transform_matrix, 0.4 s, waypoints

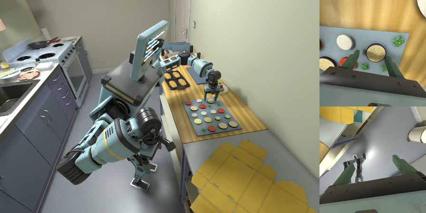R 378 -411 256, 0 0 -100, 0 -100 0, 110. L 533 368 40, -1 -1 -100, 93 37 -1, 75. Base. Camera 565 -743 823, -31 72 -62, 93 36 -6
right matrix: 1.000 0.000 0.000 0.378 0.000 -1.000 0.000 -0.411 0.000 0.000 -1.000 0.256; gripper: 0.110
left matrix: -0.371 0.929 -0.006 0.533 0.929 0.371 -0.009 0.368 -0.006 -0.009 -1.000 0.040; gripper: 0.075
base: 0.000 0.000 0.000

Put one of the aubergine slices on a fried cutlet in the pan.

left matrix: -0.372 0.928 -0.006 0.541 0.928 0.371 -0.009 0.374 -0.006 -0.009 -1.000 0.027; gripper: 0.067
